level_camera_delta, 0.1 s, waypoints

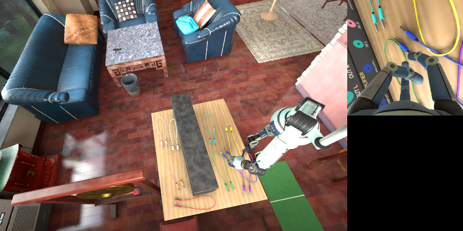R 310 1204 314, -38 80 47, 51 60 -62, 23, tips 0 28 102, 13 8 146, -13 8 146. Base. Camera 1254, -8 86 51, 100 9 0

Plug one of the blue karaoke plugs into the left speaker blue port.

R494506511500500500499t500500500i500500500m500500500 B500500500
